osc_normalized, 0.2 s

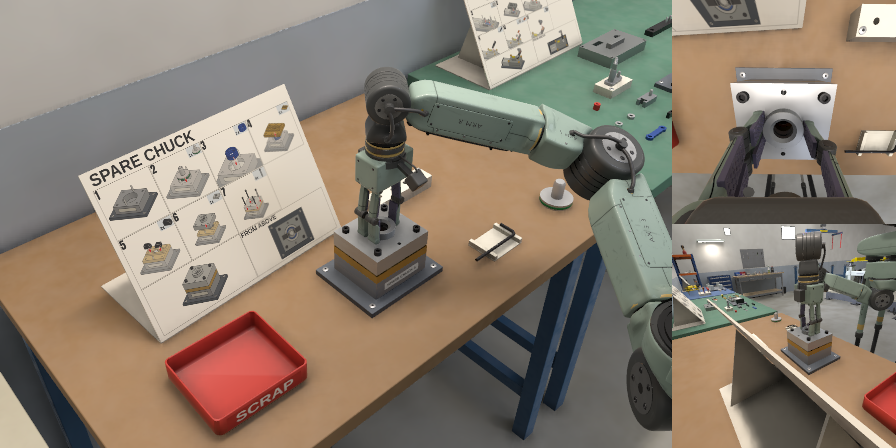R 748 50 118, 0 0 -100, 1 -100 0, 48. Base. Camera 81 730 880, 59 -51 -63, -66 -75 -1

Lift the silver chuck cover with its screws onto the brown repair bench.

[0.003, 0.000, 0.149, 0.000, 0.000, 0.000, 0.36, 0.000, 0.000, 0.000]
